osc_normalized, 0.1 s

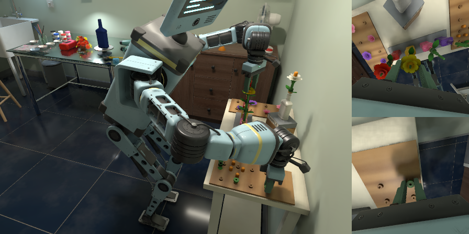R 571 -327 811, 0 -1 -100, 4 -100 1, 20. L 452 38 1015, 0 0 -100, -51 -86 0, 47. Base. Camera 429 -973 1479, -25 80 -55, 95 31 1

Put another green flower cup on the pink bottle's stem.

[0.000, 0.000, 0.003, 0.000, 0.000, 0.000, 0.73, 0.000, 0.000, 0.007, 0.000, 0.000, 0.000, 0.03, 0.000, 0.000, 0.000]
